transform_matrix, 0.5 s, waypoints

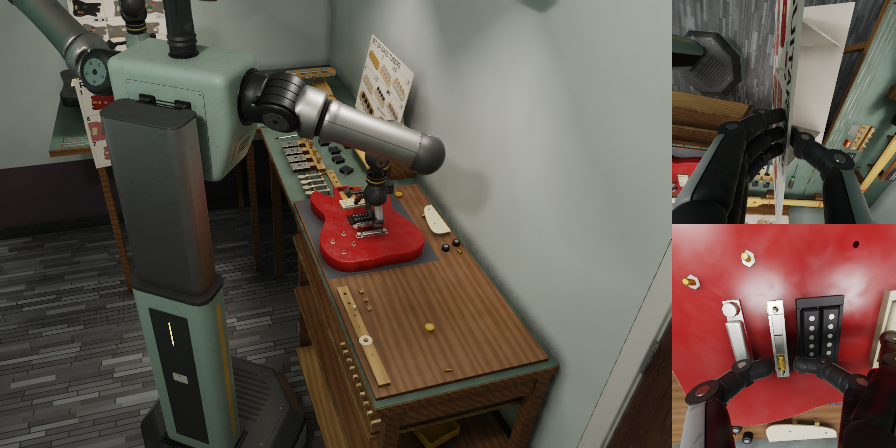R 375 -388 70, 1 1 -100, 82 58 2, 20, tips 0 -20 129, 23 101 130, 0 17 131, -23 100 131. L 434 413 402, 5 5 -100, 72 69 8, 0, tips 0 9 144, 23 -6 146, 0 -6 146, -23 -6 145. Base. Camera -1059 -747 1122, 77 26 -59, 33 -94 2
right matrix: -0.575 0.818 0.011 0.375 0.818 0.575 0.012 -0.388 0.004 0.016 -1.000 0.070; gripper: 0.020; thumb: 0.000 -0.020 0.129; index: 0.023 0.101 0.130; middle: 0.000 0.017 0.131; ring: -0.023 0.100 0.131
left matrix: -0.697 0.715 0.055 0.434 0.717 0.695 0.052 0.413 -0.001 0.075 -0.997 0.402; gripper: 0.000; thumb: 0.000 0.009 0.144; index: 0.023 -0.006 0.146; middle: 0.000 -0.006 0.146; ring: -0.023 -0.006 0.145
base: 0.000 0.000 0.000

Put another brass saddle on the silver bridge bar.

right matrix: -0.575 0.818 0.011 0.369 0.818 0.575 0.013 -0.392 0.004 0.017 -1.000 0.091; gripper: 0.019; thumb: 0.000 -0.019 0.129; index: 0.023 0.102 0.129; middle: 0.000 0.017 0.130; ring: -0.023 0.103 0.129
left matrix: -0.697 0.715 0.057 0.434 0.717 0.695 0.052 0.413 -0.002 0.078 -0.997 0.403; thumb: 0.000 -0.013 0.131; index: 0.023 0.007 0.139; middle: 0.000 0.007 0.139; ring: -0.023 0.009 0.138
